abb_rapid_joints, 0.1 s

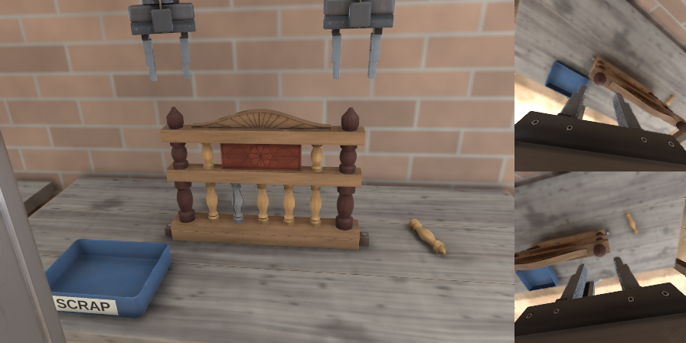R joints 97 29 -111 99 -72 4 151, 530 -225 359, 0 0 -100, 15 -99 0, 50. L joints 105 11 -123 105 -57 7 -153, 489 113 359, 0 0 -100, 43 -90 0, 50. Torso joints 936. Camera -212 -256 495, 88 26 -41, 26 -96 -4
T_ROB_R: MoveAbsJ [97.5,28.7,-111.1,98.6,-71.8,3.9,150.9], vmax, fine, tool0;
T_ROB_R: g_MoveTo 49.8;
T_ROB_L: MoveAbsJ [105.3,11.4,-123.1,104.9,-57.5,7.3,-153.4], vmax, fine, tool0;
T_ROB_L: g_MoveTo 50.4;
Set_torso [935.6];

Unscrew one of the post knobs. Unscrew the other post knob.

T_ROB_R: MoveAbsJ [97.7,28.8,-110.9,98.9,-72.0,4.1,151.1], vmax, fine, tool0;
T_ROB_L: MoveAbsJ [105.6,11.4,-122.9,105.0,-57.6,7.5,-153.2], vmax, fine, tool0;
Set_torso [908.4];
